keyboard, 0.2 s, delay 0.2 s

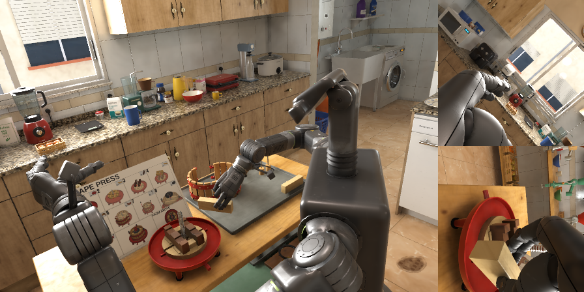R -58 636 917, -55 81 21, -35 1 -94, 20, tips 15 28 124, 25 63 125, 7 64 125, -10 42 57, -22 41 51. L -344 268 575, 1 -2 100, 99 16 0, 96, tips 15 12 123, 21 -106 124, 4 -106 125, -13 -107 122, -28 -104 102. Base. Camera 1622, -4 41 91, 100 10 0

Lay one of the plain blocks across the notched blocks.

R> a11 r25 s14 q8 x15
